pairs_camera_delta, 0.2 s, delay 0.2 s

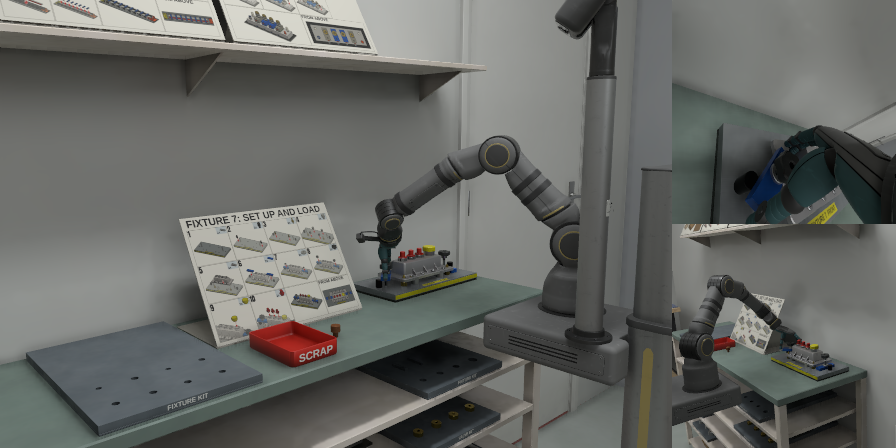R 139 134 1707, 3 97 23, 9 -23 97, 81, tips 13 -10 103, 18 91 103, 4 90 106. Base. Camera 463, -1 -99 -16

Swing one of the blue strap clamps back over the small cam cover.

position x=+9 y=-3 z=-1 rotation rx=+3.3 ry=-12.0 rz=-0.9 grip=-1 thumb thumb_x=+0 thumb_y=+0 thumb_z=+0 index index_x=-1 index_y=-1 index_z=+1 middle middle_x=-1 middle_y=+3 middle_z=+0 | base forward=+0 left=+0 turn_left=+0.0
